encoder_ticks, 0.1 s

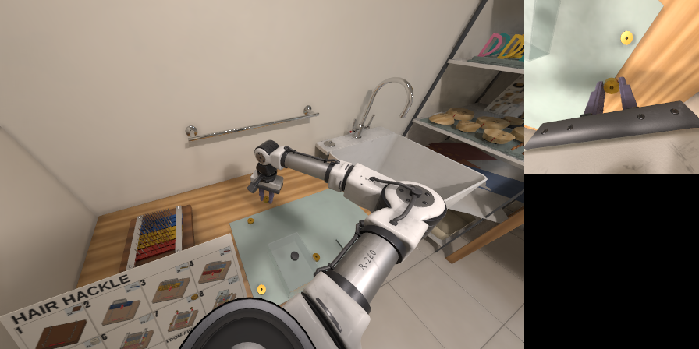R joints 69 98 -95 109 96 -82 -106, 701 -116 883, 1 0 -100, 55 83 0, 26. Torso joints 620. Base. Camera 252 -15 1419, 74 -14 -66, -18 -98 0
2828,3165,968,3293,3136,1110,838,26,620,0,0,2048

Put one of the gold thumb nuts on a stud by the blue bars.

2759,3182,998,3312,3165,1087,796,0,619,0,0,2048
